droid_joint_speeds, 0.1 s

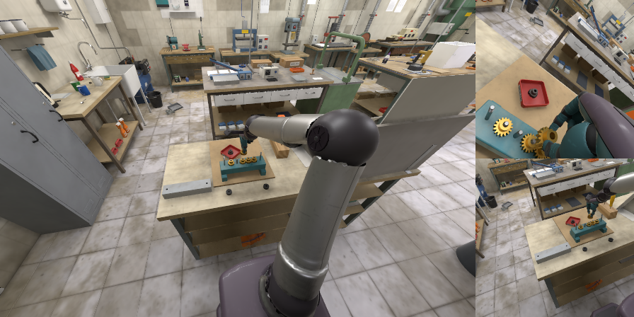R joints 27 26 31 95 -26 27 17, 621 -8 183, 0 0 -100, 100 0 0, 6, tips 15 31 124, 16 60 125, 7 45 63, -10 42 56, -22 41 51. Torso joints 679. Base. Camera 23 138 709, 71 -14 -69, -19 -98 0

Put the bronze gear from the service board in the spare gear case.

[-0.21, 0.05, -0.09, 0.04, -0.10, -0.09, 0.13, 1.00, 0.000, 0.000, 0.000, 0.000, 0.000, 0.000, 0.000, 0.000, 0.000, 0.000, 0.000, 0.000, 0.000, 0.000, 0.000, 0.000, 0.000, 0.000, 0.00]
